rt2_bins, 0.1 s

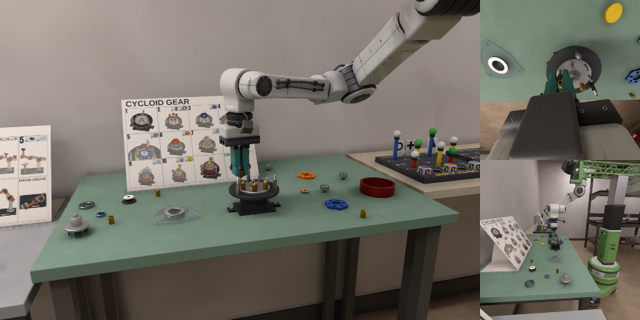R 607 338 104, 0 0 -100, 16 -99 0, 12. Base. Camera -263 546 389, 93 -23 -28, -24 -97 -1

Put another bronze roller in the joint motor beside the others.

0 128 128 126 128 128 128 255 128 128 128
